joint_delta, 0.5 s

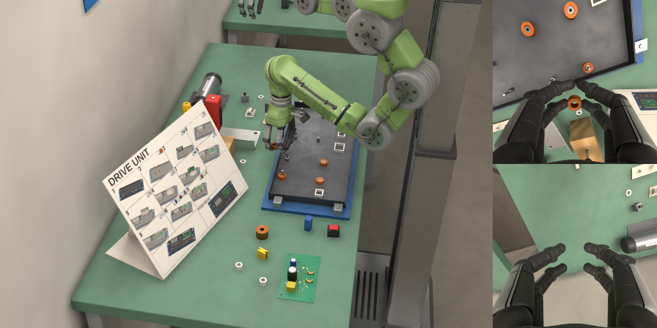R joints 36 32 34 51 110 160 -2, 524 -520 232, 0 0 -100, 26 97 0, 27, tips 18 -21 147, 18 22 147, -18 21 146, -18 -21 146. L joints -21 -41 54 101 118 149 28, 321 107 106, 1 1 -100, 37 93 1, 1, tips 18 9 145, 18 -7 144, -18 -17 147, -18 17 147. Torso joints 817. Base. Camera 89 1670 1246, 17 -78 -61, -98 -20 -2

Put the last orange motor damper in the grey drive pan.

R500499501500500500500501t501500500i500501500m500500500r500500500 L373564343565553440787499t500499499i500502499m500511496r500489496 B500500500
